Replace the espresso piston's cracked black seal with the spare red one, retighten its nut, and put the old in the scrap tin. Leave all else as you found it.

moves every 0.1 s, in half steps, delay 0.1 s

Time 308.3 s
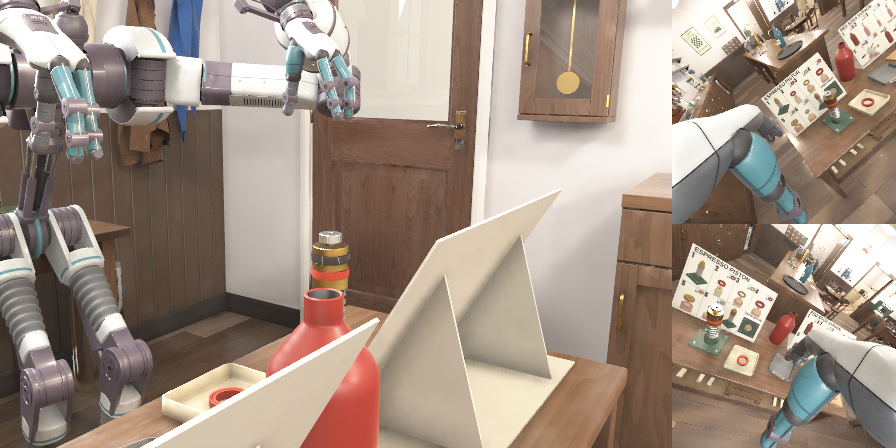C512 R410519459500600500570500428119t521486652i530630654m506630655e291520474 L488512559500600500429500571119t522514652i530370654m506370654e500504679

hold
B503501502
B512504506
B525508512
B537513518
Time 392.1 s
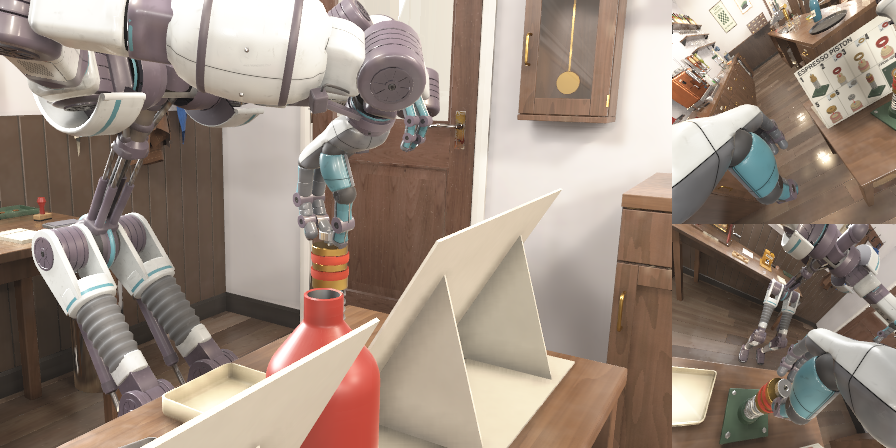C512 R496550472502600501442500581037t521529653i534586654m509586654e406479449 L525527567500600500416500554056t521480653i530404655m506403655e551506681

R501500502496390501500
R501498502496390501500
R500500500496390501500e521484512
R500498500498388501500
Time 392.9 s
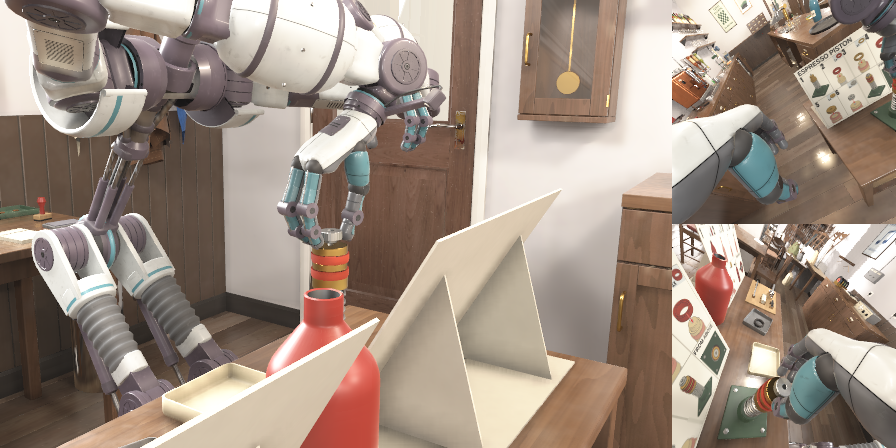C512 R496550472499600502423500436036t521529653i534586654m509586654e416469454 L525527567500600500416500554056t521480653i530404655m506403655e551506681

R498500501499390496500
R498498501499390498500e401496477
R498498501499390498500
R500496500501388496500e375518480
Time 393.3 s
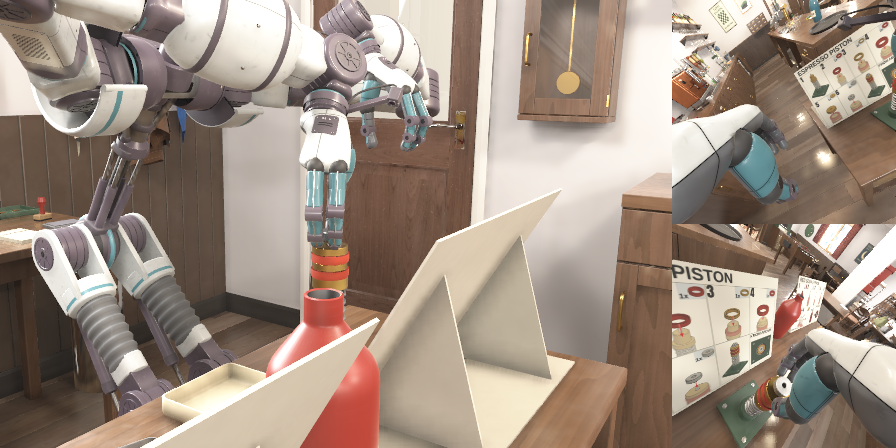C512 R496550472498600500494500400036t521529653i534586654m509586654e400467450 L525527567500600500416500554056t521480653i530404655m506403655e551506681

R498498501502392495500
R498498501502398495500e376528490
R500498500502406495500
R500498500502416495500
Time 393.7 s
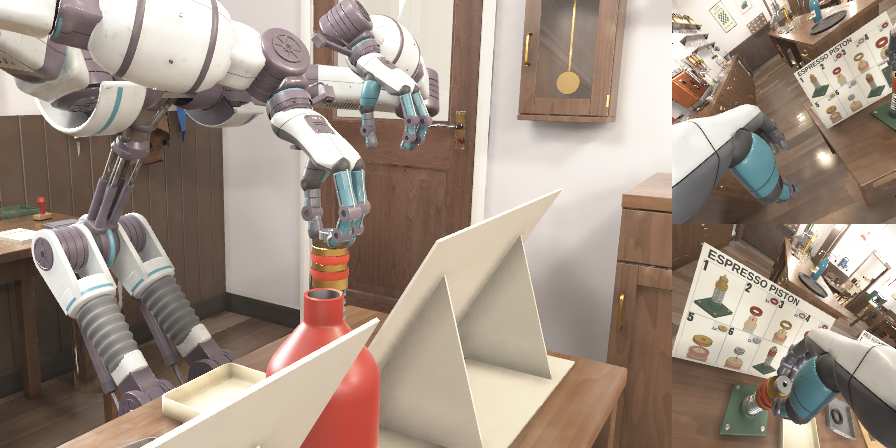C512 R496550473498600499567501426036t521529653i534586654m509586654e375472447 L525527567500600500416500554056t521480653i530404655m506403655e551506681

R499498498502424495500
R501498497503436497500e454516501
R501498497503462497500
hold
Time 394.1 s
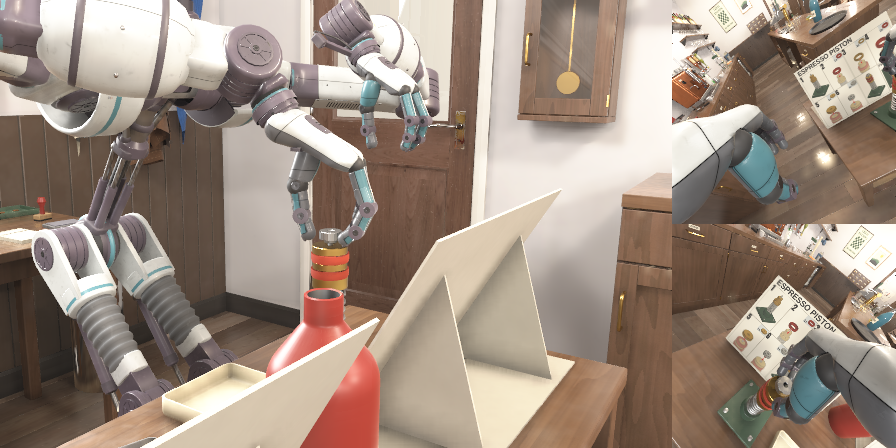C512 R496550473499600499597501474036t521529653i534586654m509586654e362476447 L525527567500600500416500554056t521480653i530404655m506403655e551506681

R500498500501498497500
hold
Rt500502500i500498500m500498500
Rt500504500i500495500m500495500
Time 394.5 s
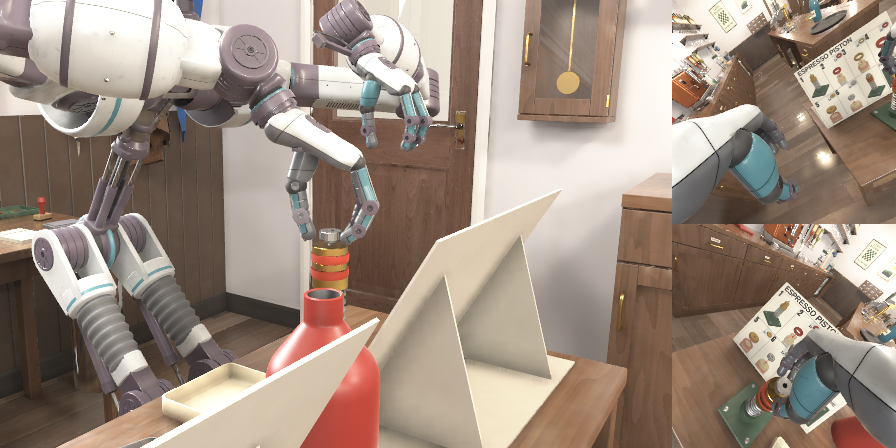C512 R496550472500600499598500480036t521529653i534586654m509586654e361477447 L525527567500600500416500554056t521480653i530404655m506403655e551506681

Rt500504500
Rt500504500i500495500m500495500
Rt500504500i500495500m500495500
Ri499500500m500501500
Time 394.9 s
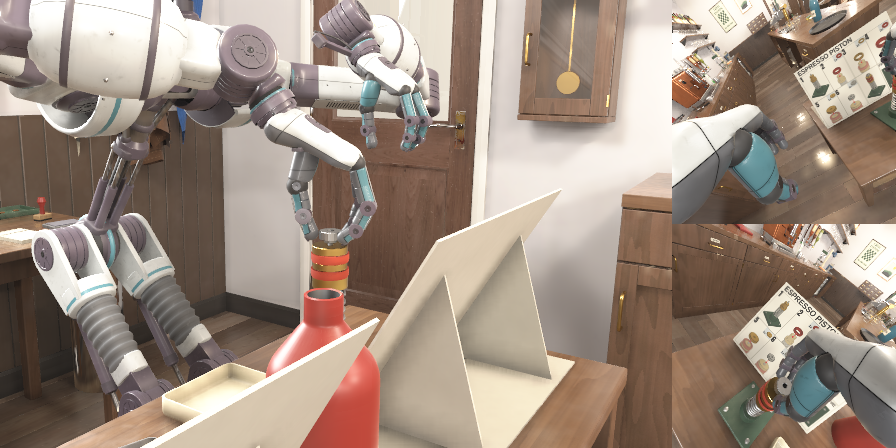C512 R496550472500600499598500480028t521534653i534582655m509582654e361477447 L525527567500600500416500554056t521480653i530404655m506403655e551506681

Rt500500501i500501500
Rt501512497i499493498m499493497
Rt502524492i498486496m499486495
Rt502524492i498486496m499486495
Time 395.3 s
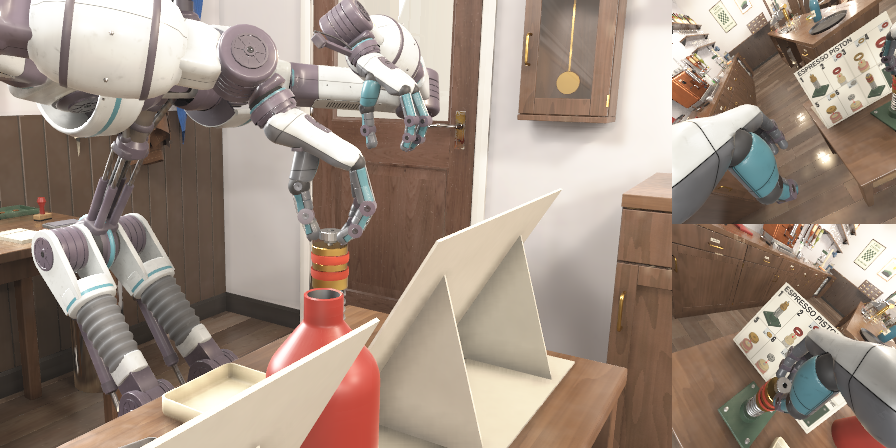C512 R496550472500600499598500480023t522537653i534580655m509581654e361477447 L525527567500600500416500554056t521480653i530404655m506403655e551506681

R500500500500506500500t502522493
R500500500501536502500m500488496e515518495
R500500500501564502500
R500502500498580501500t503525491i498485496m499486495
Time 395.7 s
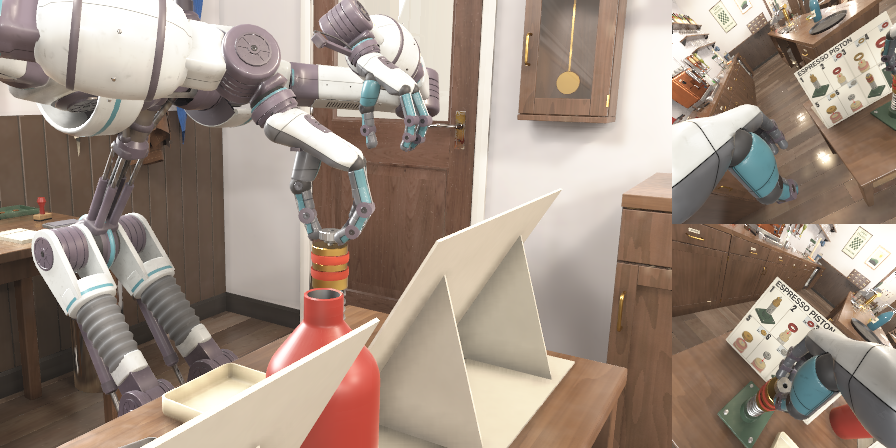C512 R496550473500600500593500463021t521538653i534579654m509580654e362479446 L525527567500600500416500554056t521480653i530404655m506403655e551506681

R498502501498588501500t503529489i498484495m499485494
R500502500499594503500t503532487i497482494m499484493e598474502
R500502500499602503500t503531488
R499502498498608505500
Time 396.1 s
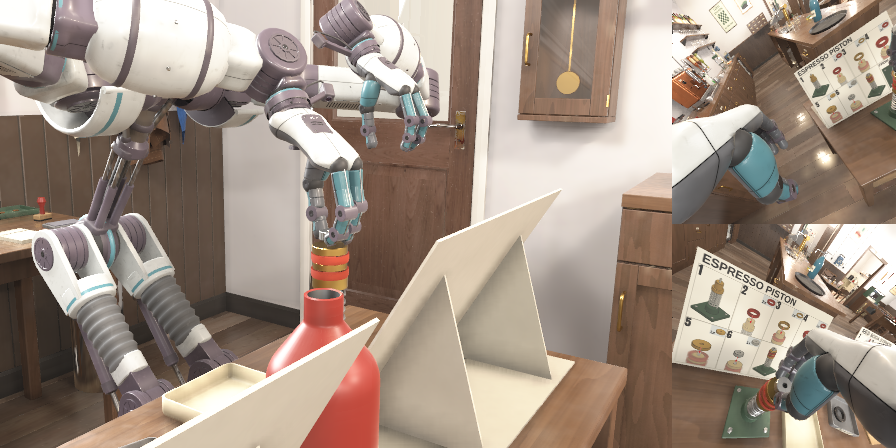C512 R496550473501600501550500413020t522538653i534579655m509579654e376477446 L525527568500600500416500554056t521480653i530404655m506403655e551506681

R499502498498610505500m499484494e629480519
R498504501499610504500e623454532
R497504499500610506500e613442539
R497502499500610506500e595462535
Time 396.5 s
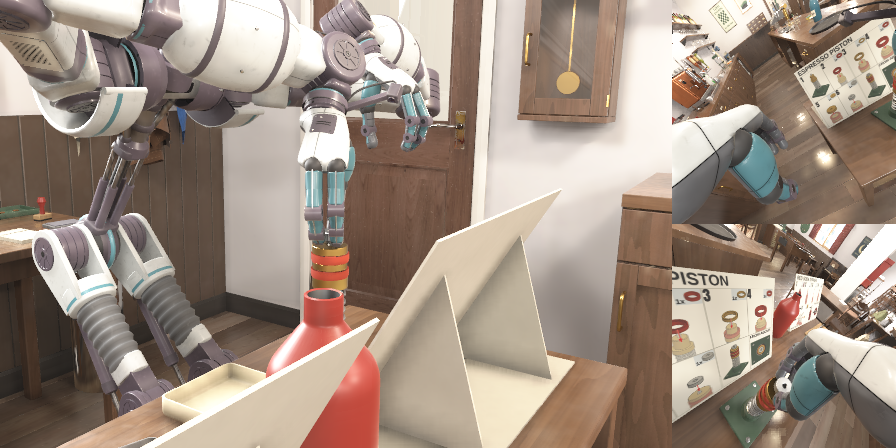C512 R496550473502600501471501404021t522537653i534578654m509578654e401470449 L525527567500600500416500554056t521480653i530404655m506403655e551506681

R497502499500610506500
R496502499499610504500
R496502499501610504500e537520508
R496502499501610504500
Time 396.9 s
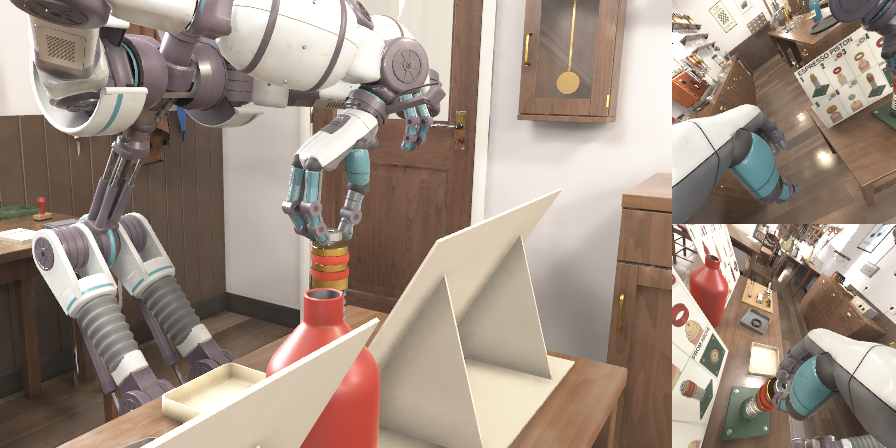C512 R497550473501600500410501457021t522536653i534578654m509577654e417468454 L525527567500600500416500554056t521480653i530404655m506403655e551506681

R496502499501610502500
R496502499501608502500i498485495m499487495e483522489
R496502499503608501500
R496502499503610501500e453514480
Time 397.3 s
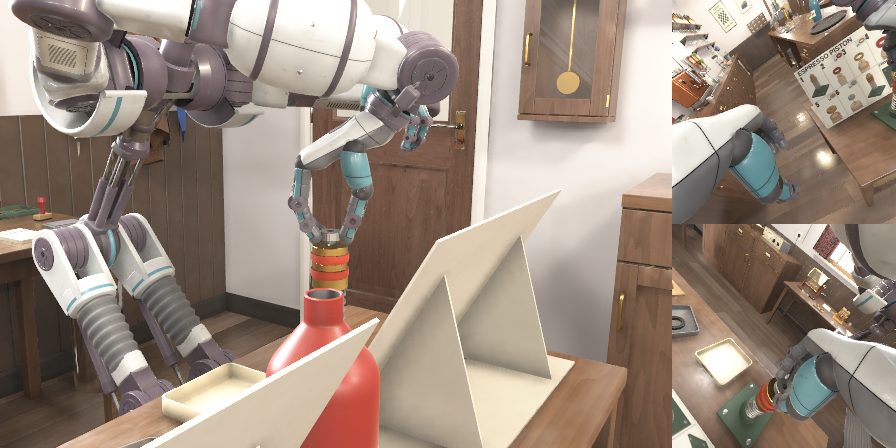C512 R496550472500600499407500536021t522536653i534577654m509577654e418472454 L525527567500600500416500554056t521480653i530404655m506403655e551506681

R496502501502610499500
R496500501502610499500
R496500501503610497500e400504475
R496500499501610497500
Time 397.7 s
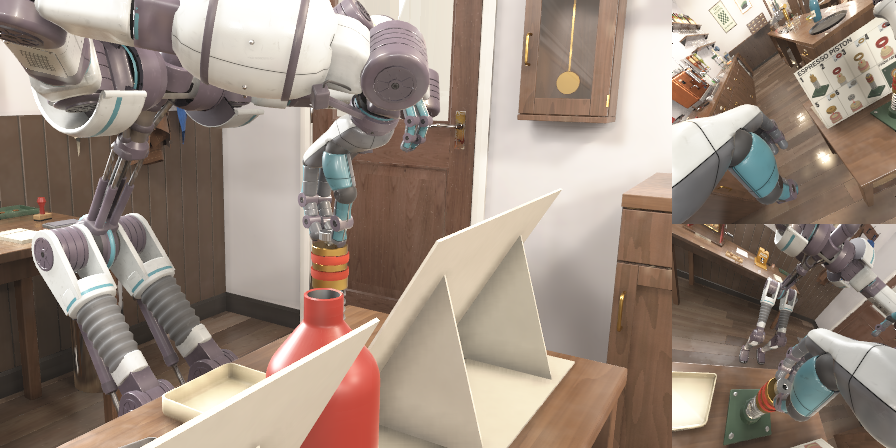C512 R496550472499600499464501593020t520536653i534576654m508577654e406475450 L525527567500600500416500554056t521480653i530404655m506403655e551506681

R496500501501610497500t505534487i497486495m500486494
R496500501501608497500
R496500501501602496500e389492496
R496500501501596496500
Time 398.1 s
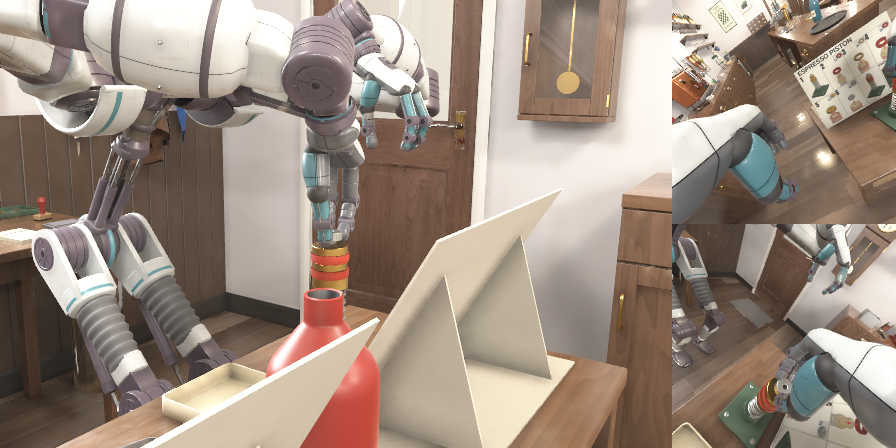C512 R496550472498600499543502590020t520536653i534577654m509578654e384474446 L525527567500600500416500554056t521480653i530404655m506403655e551506681

R498500501501568496500
R498500501501530496500
hold
hold
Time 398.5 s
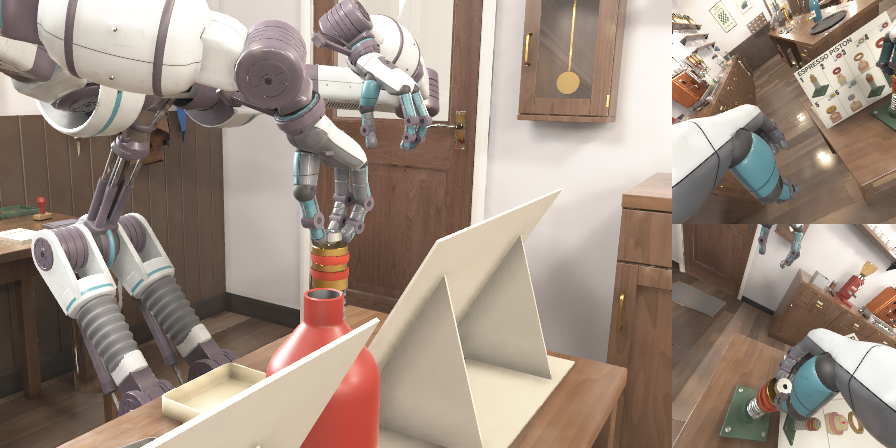C512 R496550472500600500575500566020t519537652i534577654m509579654e370472447 L525527567500600500416500554056t521480653i530404655m506403655e551506681

Rt506532488
Rt503516496i499493498m499493497
Rt499500500i500499500m500499500
Rt500499500i500501500m500501500e495512498
hold
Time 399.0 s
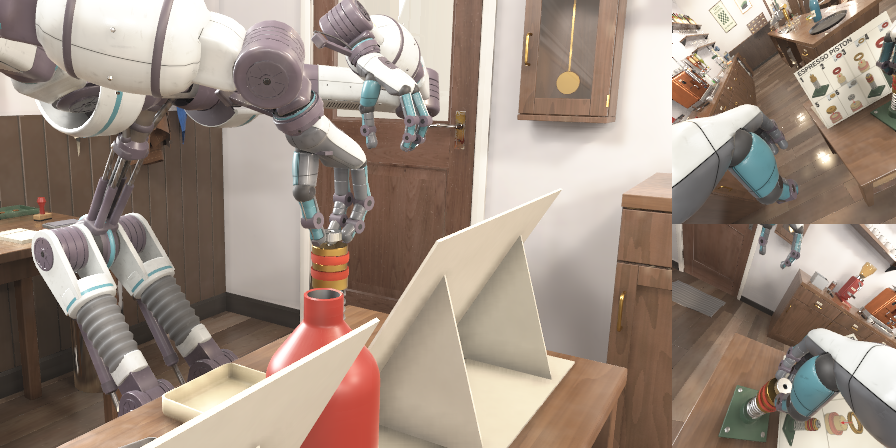C512 R496550472500600500575500567022t519536653i534578654m509579655e370472447 L525527567500600500416500554056t521480653i530404655m506403655e551506681

Rt500500499i500501500m500501500
R498500501500492500500t500499500i500502500m500501500
R500500500500462500500t501496500i500505500m500505500
R500500500500432500500t502495500i500507500m500507499
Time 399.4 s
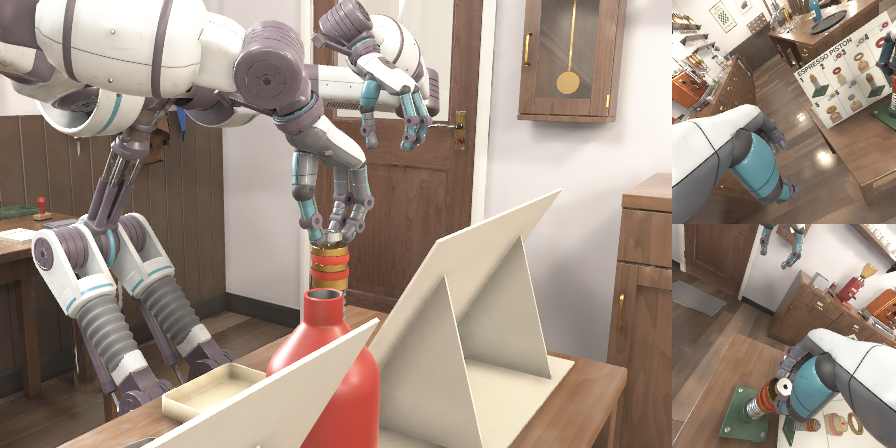C512 R496550473500600500573500568026t519534652i534580655m509581655e370474446 L525527567500600500416500554056t521480653i530404655m506403655e551506681

R502502499500412500500i500505500m500506499
R504502499500398500500t501499501m500502500
R504500501500392500500m500499500
R503500501499390503500e616494517
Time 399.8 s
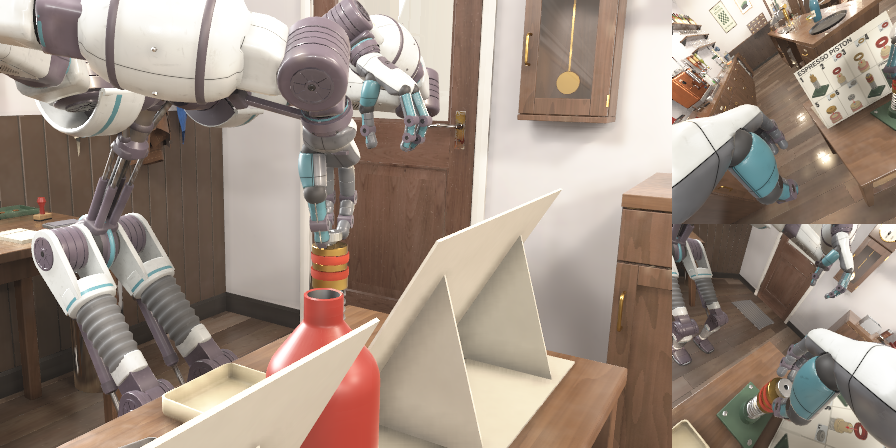C512 R496550472502600500520500598037t521529653i534586654m509588654e385478446 L525527567500600500416500554056t521480653i530404655m506403655e551506681

R503500501499390503500t501500500m500499500e612478525
R503500501499390503500
R503500501496388501500e590482528
R500502500496388501500
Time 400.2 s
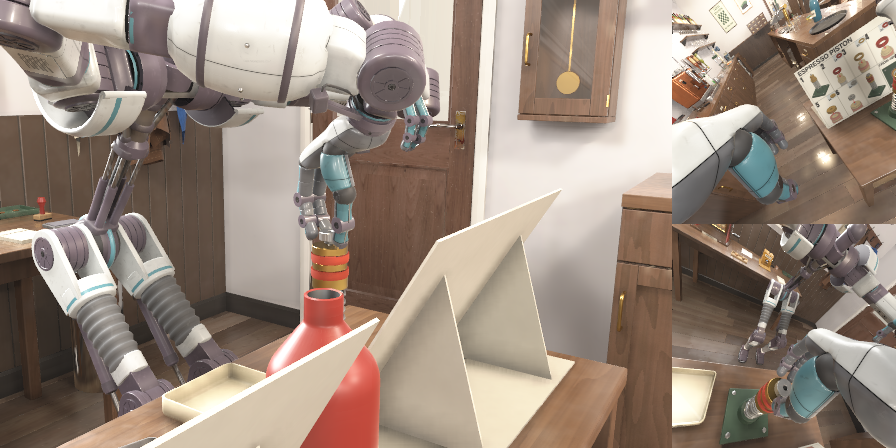C512 R496550473502600502442500582036t521530653i534586654m509587654e407476450 L525527567500600500416500554056t521480653i530404655m506403655e551505681

R500498500496390501500
R501500502496390501500
R501500502496390501500
R501500502496390499500
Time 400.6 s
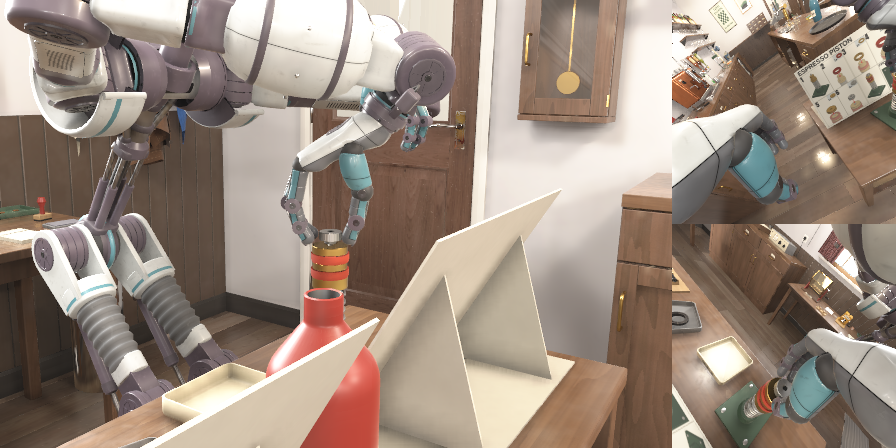C512 R496550472501600502401501513036t521529653i534586654m509587654e418474453 L525527567500600500416500554056t521480653i530404655m506403655e551506681

R500498500497390499500e487478500
R500498500497390499500
R500498500497390499500e454474490
R498500501499390498500
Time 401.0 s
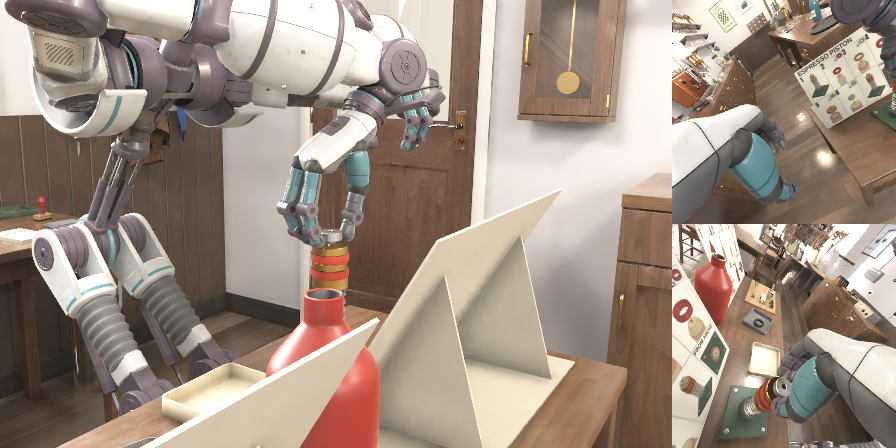C512 R496550472499600501423500436036t521529653i534586654m509587654e415471453 L525527567500600500416500554056t521480653i530404655m506403655e551506681

R500498500499388496500e417488480
R498500501499388496500
R498498501501390496500e385502478
R498498501501390496500
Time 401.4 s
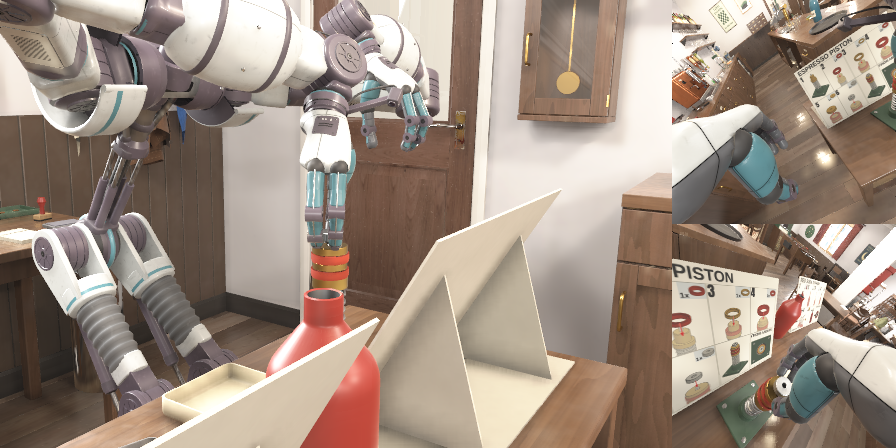C512 R496550473498600500495500400036t521529653i534586654m509587654e400468449 L525527567500600500416500554056t521480653i530404655m506403655e551506681

R500496500501392496500
R499498498502398495500e376530490
R499498498502406495500
R500496500502416495500
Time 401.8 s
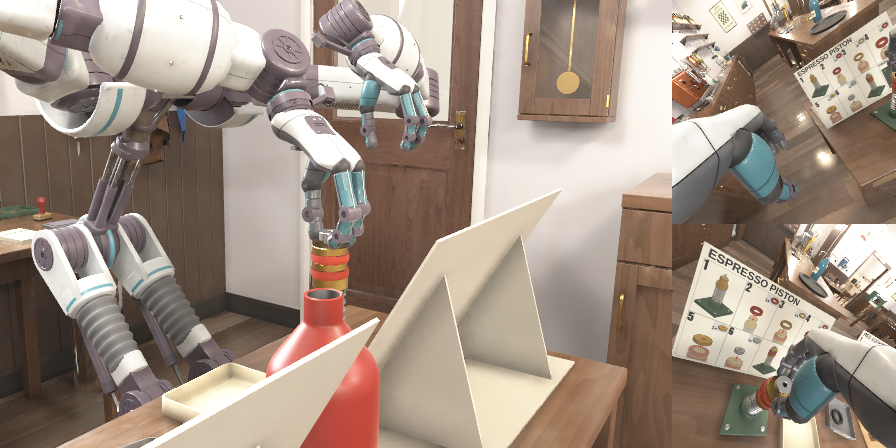C512 R496550473498600499567501426036t521529653i534586654m509587654e375472446 L525527567500600500416500554056t521480653i530404655m506403655e551506681

R500498500502424495500
R501498497502434495500e454512503
R501498497503462497500
hold
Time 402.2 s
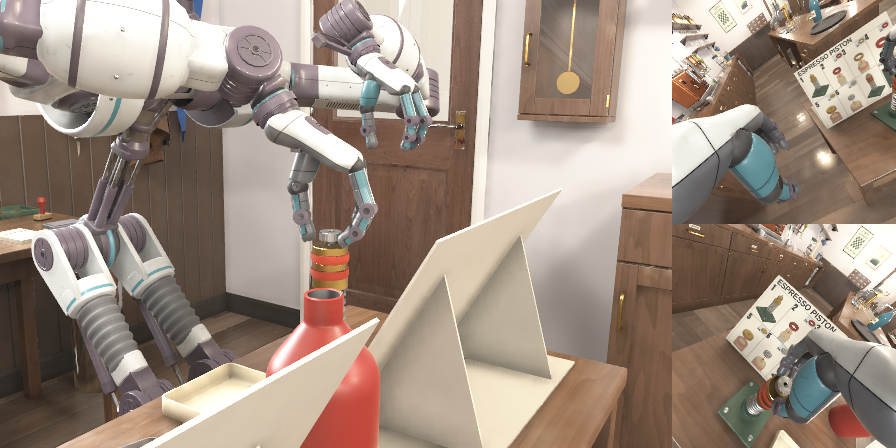C512 R496550473499600498597501475036t521529653i534586654m509587654e362477447 L525527567500600500416500554056t521480653i530404655m506403655e551506681

hold
hold
Rt500503500i500498500m500498500
Rt500506500i500495500m500495500
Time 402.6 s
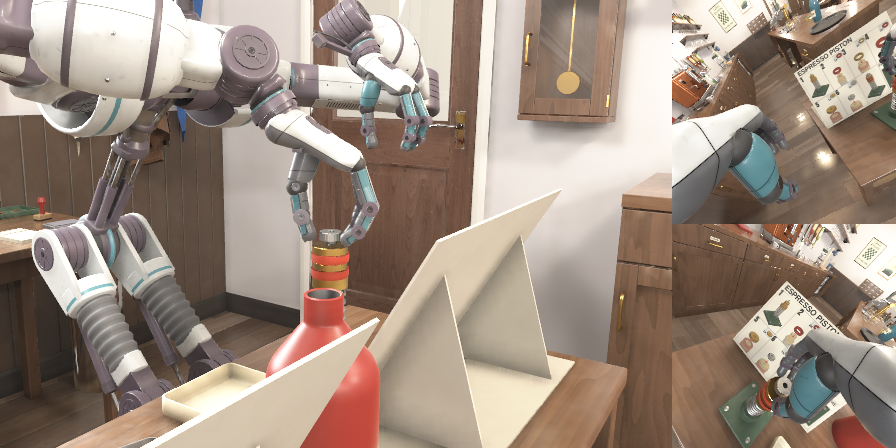C512 R496550472500600500598500479036t521529653i534586654m509586654e361477447 L525527567500600500416500554056t521480653i530404655m506403655e551506681

hold
Rt500505500i500495500m500495500
Rt500504500i500495500m500495500
Rt500501500i499500500m500501500
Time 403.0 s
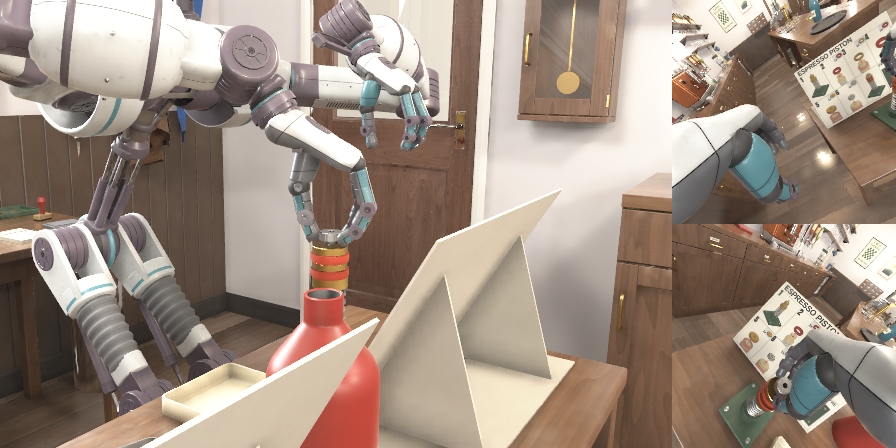C512 R496550472500600500598500479025t522535654i534581655m509581655e361477447 L525527567500600500416500554056t521480653i530404655m506403655e551506681

R498500501500498500500t501513496i499494498m500495497
Rt502526491i498488496m499489495
R500500500500508500500t503533487i498483494m499483493
R501500502500536500500i497483494m499484494e511522494
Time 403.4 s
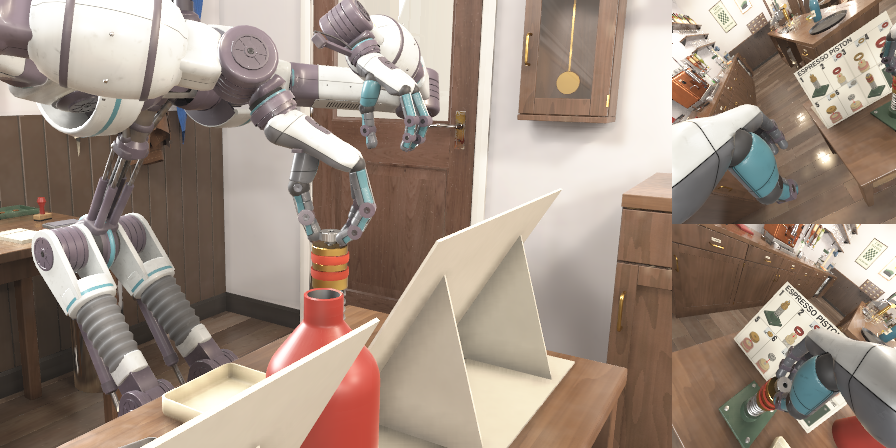C512 R496550472500600500598500479021t522539653i534580654m509581654e361477447 L525527567500600500416500554056t521480653i530404655m506403655e551506681

R500500500500564500500i497482495m499484494
R500500500498578501500t504531488i497483495
R502500499499588503500
R502502499499594503500
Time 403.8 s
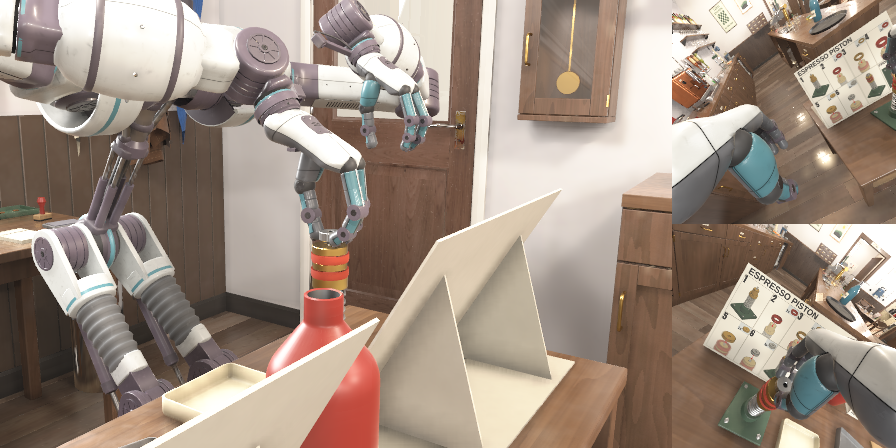C512 R496550473500600500577500437020t521539653i534580655m508580654e367479446 L525527568500600500416500554056t521480653i530404655m506403655e551506681

R499502498499602503500
R499502498498608505500e629476513
R499502498498610505500
R499502498498608505500e620456530
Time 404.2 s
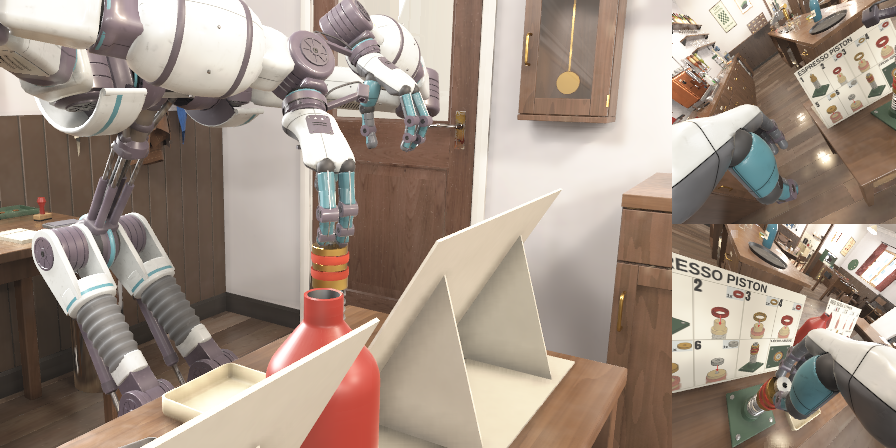C512 R496550473501600501511501401020t522538653i534580655m508579654e389475446 L525527568500600500416500554056t521480653i530404655m506403655e551506681

R497504497499608504500e609432541
R497502497499610504500
R497502497500612506500e574500523
R495502498502610506500t502533487m500488495
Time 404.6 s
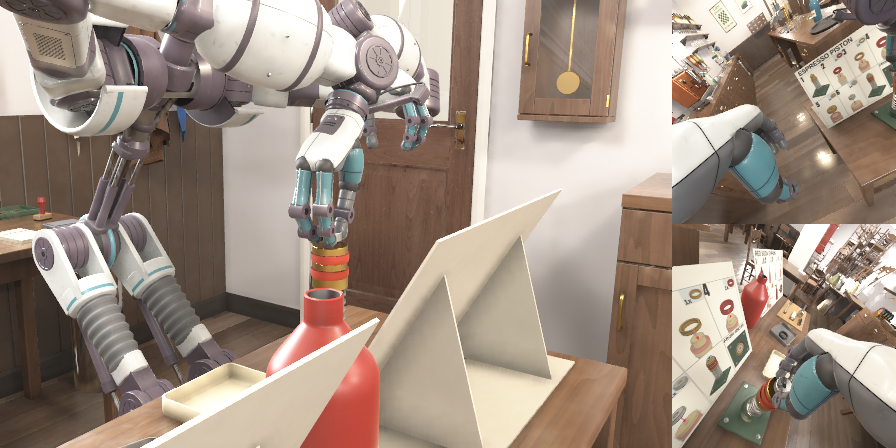C512 R497550473501600500435501424020t523537653i534579654m508578653e411467453 L525527568500600500416500554056t521480653i530404655m506403655e551506681

R495502498501610504500
R495502498503610503500e517524500
R494502500503610501500
R494502500503610501500e482516489
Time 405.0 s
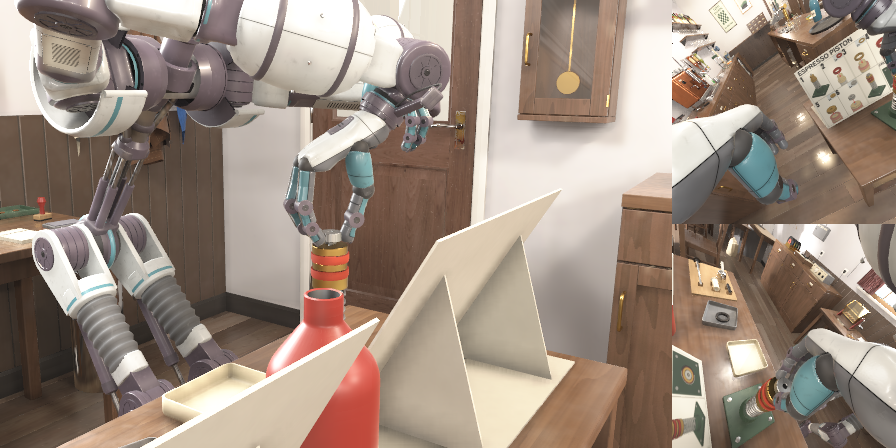C512 R497550472500600500400500496020t522537653i534578654m508578654e420472455 L525527567500600500416500554056t521480653i530404655m506403655e551506681

R494502500503610501500
R494502502503610501500
R494500502504610499500e435512476
R494500502504610499500
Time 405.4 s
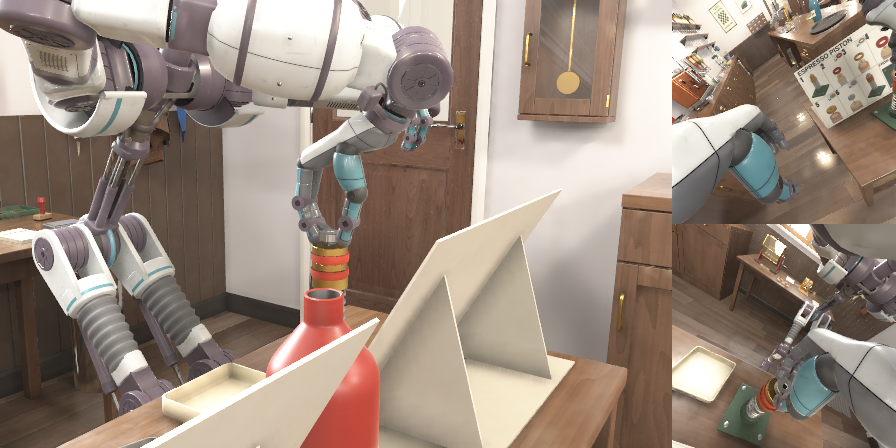C512 R496550472499600499429501571020t520537653i534577654m508578654e414475452 L525527567500600500416500554056t521480653i530404655m506403655e551506681

R494500502504610499500
R496500501503612497500e391502478
R497500503501612497500
R497498503501610497500
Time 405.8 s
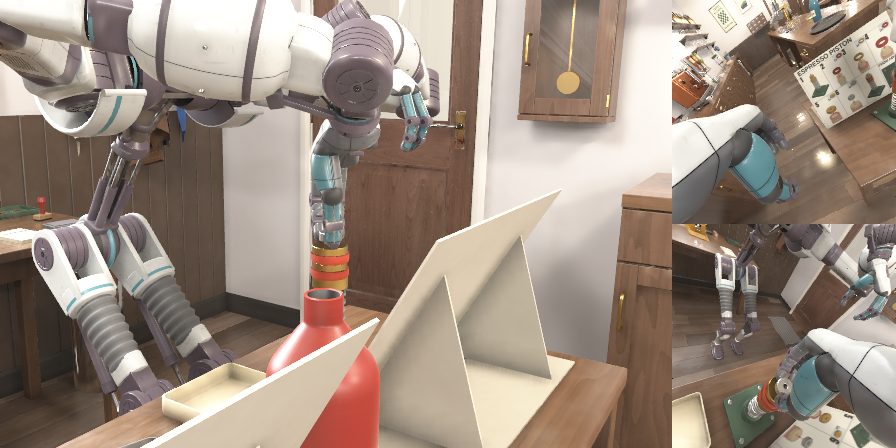C512 R496550472499600499504501600020t519537653i534577654m508579654e395476447 L525527567500600500416500554056t521480653i530404655m506403655e551506681

R499498503502602495500
R499500503502596495500e403488502
R499498503502568495500
R501498502501530496500
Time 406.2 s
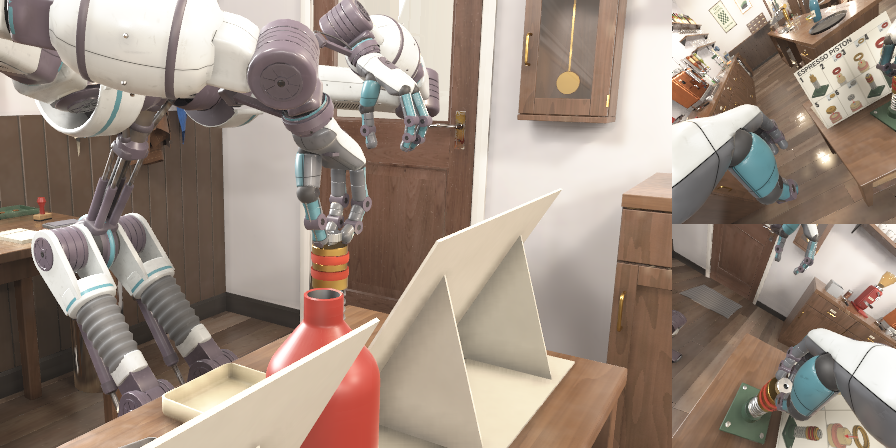C512 R496550472498600500569501572020t518538652i534577654m508579654e374474446 L525527567500600500416500554056t521480653i530404655m506403655e551506681

R501498502501508496500t508533488m500485494
hold
R501498502t508532488i498486495m500486494
Rt503516496i499493498m500493498
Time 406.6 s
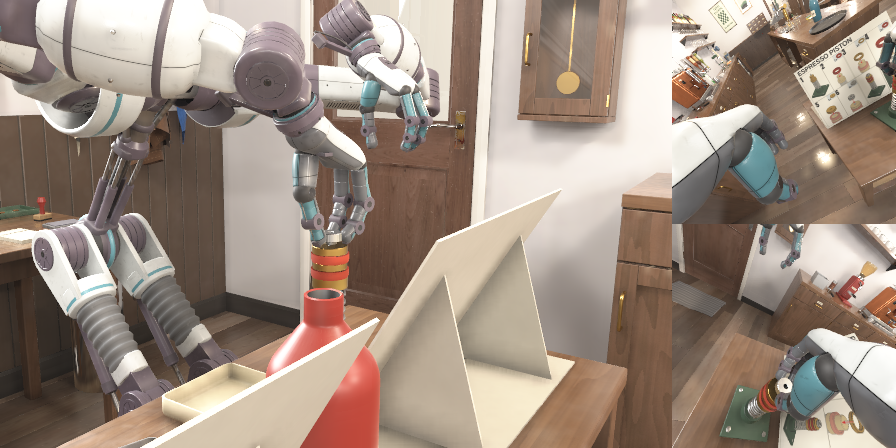C512 R496550472500600500575500567020t519537653i534577654m508579654e370473447 L525527567500600500416500554056t521480653i530404655m506403655e551506681

Rt499500500i499500500m499500500e497508499
Rt499500500i500501500m500501500
Rt500500499i500501500e497518497
Rt501500500i500501500m500501500
Ri500502500m500502500
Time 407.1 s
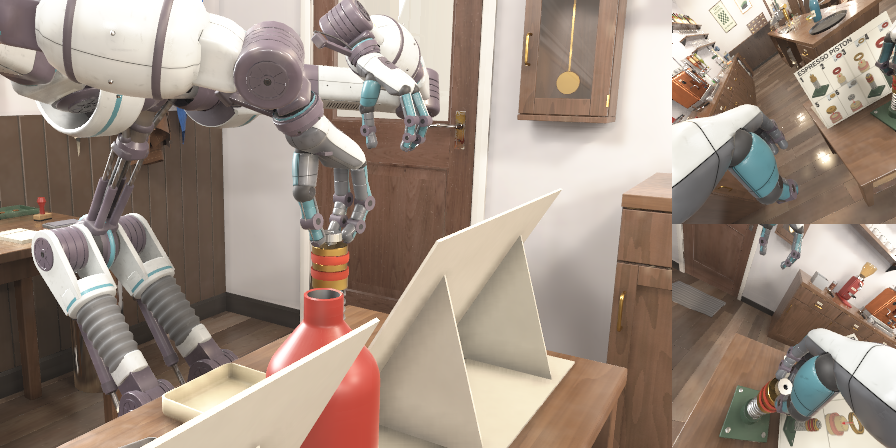C512 R496550473500600500574500567025t517534653i534579654m508581654e369475446 L525527567500600500416500554056t521480653i530404655m506403655e551506681

R500500500498476501500t501495500i500505500m500505500
R500500500498442501500t502494500i500506500m501506500
R504502499500418500500t502495500
R504502499502402499500t502499500m501501500
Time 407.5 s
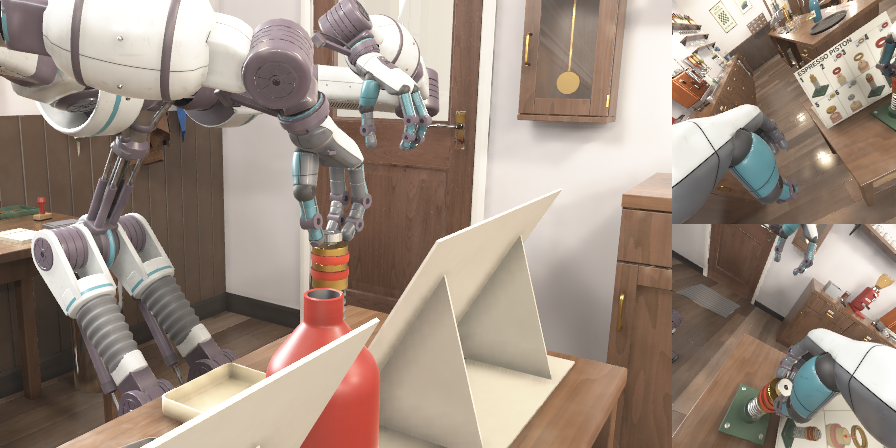C512 R495550473500600499560501580033t519531653i534583654m508586654e374477446 L524527568500600500416500554056t521480653i530404655m506403655e551506681

R504502499500394500500m500499500e610506506
R502502499500390500500
R503500501499390503500e615484522
R503500501499390503500t501500500e609472528
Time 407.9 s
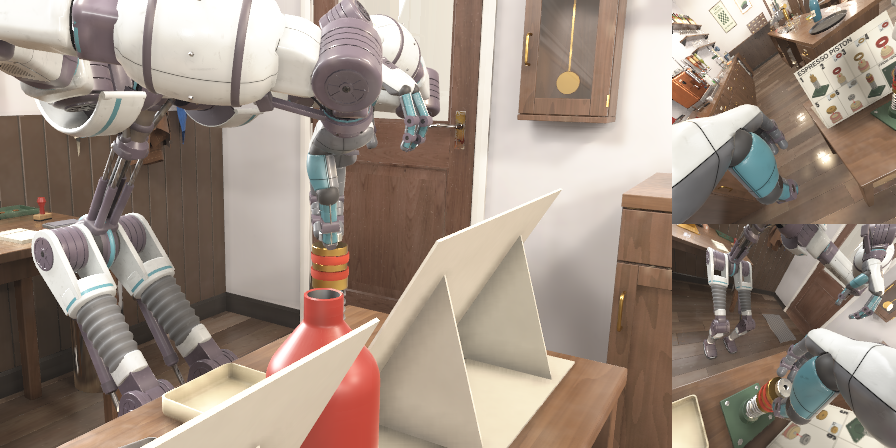C512 R496550472502600500488500599036t521530653i534586655m509586654e394480446 L525527567500600500416500554056t521480653i530404655m506403655e551506681

R503500501499390503500
R501502502496388501500
R502500499496388501500
R500500500496390501500
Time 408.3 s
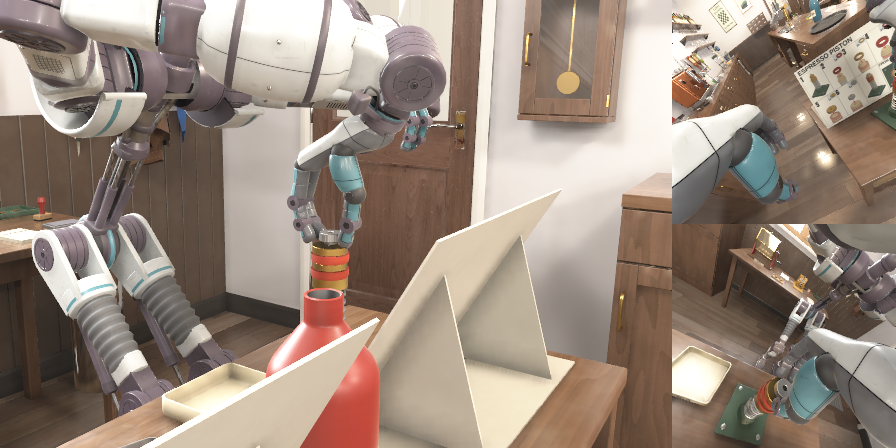C512 R496550473502600501419500558036t521530653i534586655m509586654e413476451 L525527567500600500416500554056t521480653i530404655m506403655e551506681

R501500502498390501500
R501500502498390501500e509480507
R501500502496390499500
R500500500497388499500
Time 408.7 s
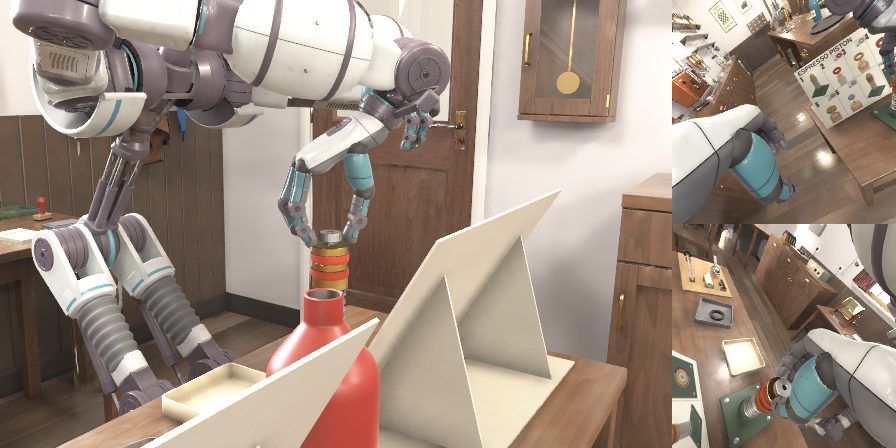C512 R496550472500600502402500480036t521530653i534586655m509586654e419474454 L525527567500600500416500554056t521480653i530404655m506403655e551506681

R498500501497388499500e459476491
R500498500499390498500
R500498500499390498500
R498500501499390496500e408494479
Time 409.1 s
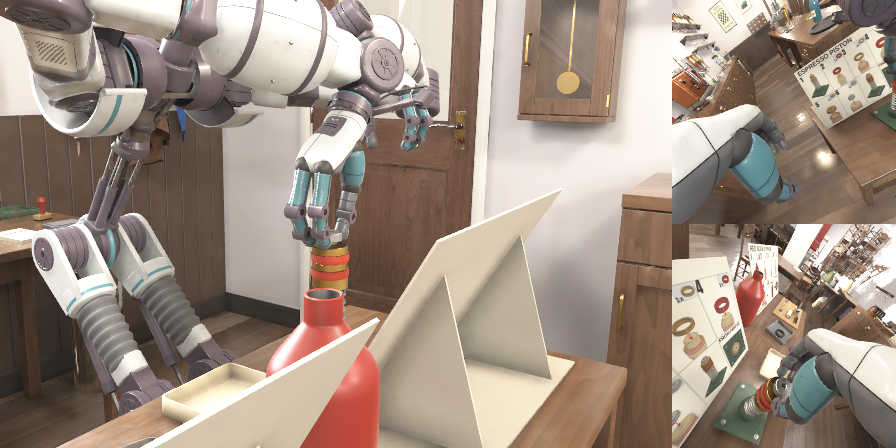C512 R496550472499600501448500415036t521530653i534586655m509586654e411470452 L525527567500600500416500554056t521480653i530404655m506403655e551506681

R498500501501390496500
R498498501501388496500e376510479
R498498501501390496500
R498498501501396496500
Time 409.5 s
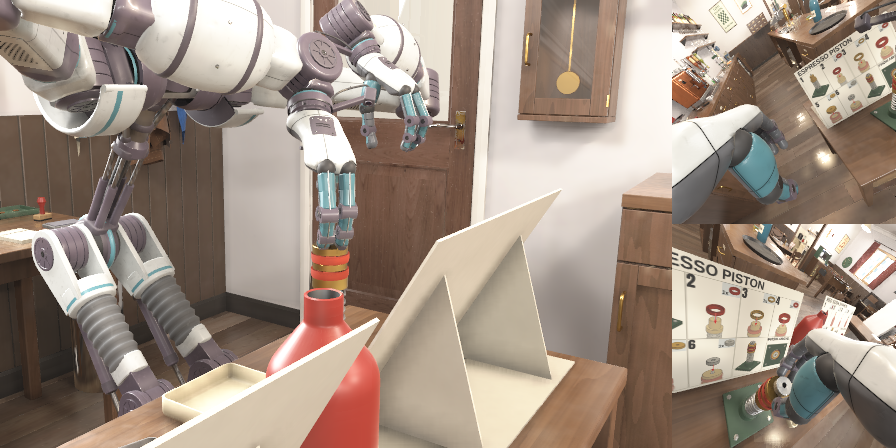C512 R496550473498600500527500404036t521530653i534586655m509586654e390470448 L525527567500600500416500554056t521480653i530404655m506403655e551506681

R497500499502402495500e386532495
R499500498502410495500
R500498500502420495500
R499498498503428497500
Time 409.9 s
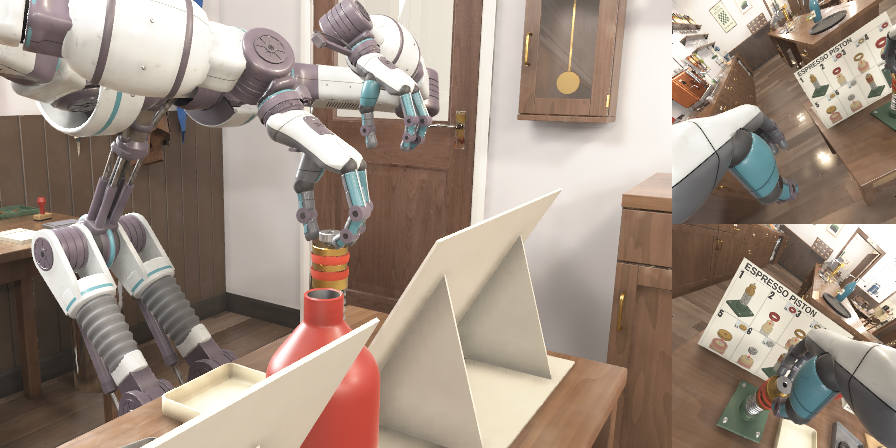C512 R496550473498600499584501446036t521530653i534586655m509586654e368476446 L525527567500600500416500554056t521480653i530404655m506403655e551506681

R501498497503450497500e469510502
hold
R500500500
hold
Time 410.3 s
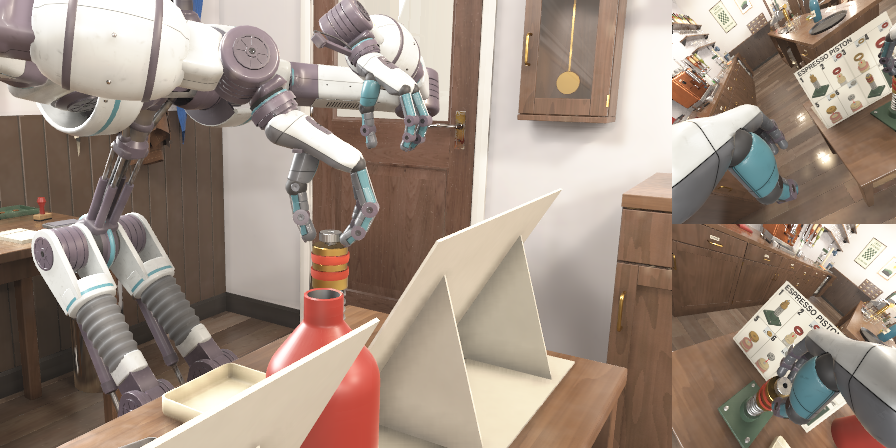C512 R496550472500600499598500480036t521530653i534586655m509586654e361478446 L525527567500600500416500554056t521480653i530404655m506403655e551506681

hold
Rt500503500i500496500m500496500
R500500500500498500500t500504500i500495500m500495500
Ri500495500m500495500
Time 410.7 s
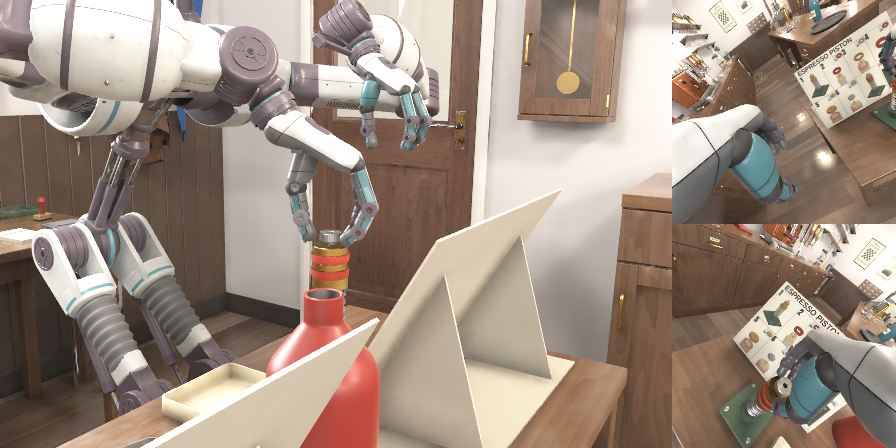C512 R496550473500600500598500479034t521530653i534585655m509585654e361478446 L525527567500600500416500554056t521480653i530404655m506403655e551506681

R500500500500500500500t500503500i500495500m500495500
Rt500503500i499500500m501500500
Rt500503501i500501500m500501500
Rt500503501
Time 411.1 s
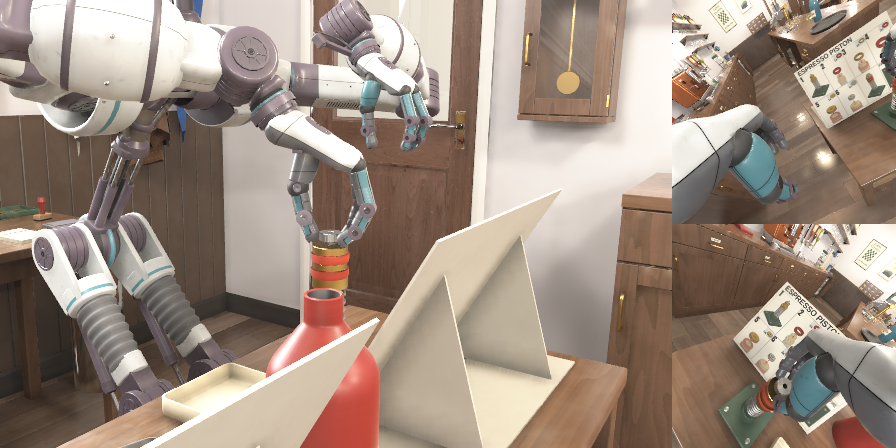C512 R496550472500600499598500480026t522535653i534581655m509582655e361478446 L525527567500600500416500554056t521480653i530404655m506403655e551506681

Rt500506499i500494499m500495499
Rt501518494i498487497m500488496
Rt503530488i497482494m499483493
R500500500500524500500t503531488i497482494m499483493e508510497
R498500501500556500500t503533487i497482494m499483493e526520495
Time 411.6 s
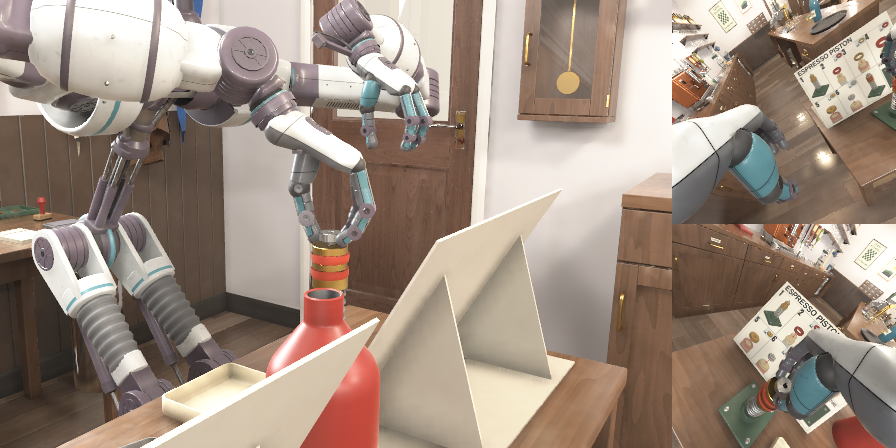C512 R496550472500600500598500480021t522537653i534579655m509580654e361478446 L525527567500600500416500554056t521480653i530404655m506403655e551506681

R500500500501574502500
R500500500499584503500t504532488
R500500500499592503500i498481494
R499502498499598503500e609476505
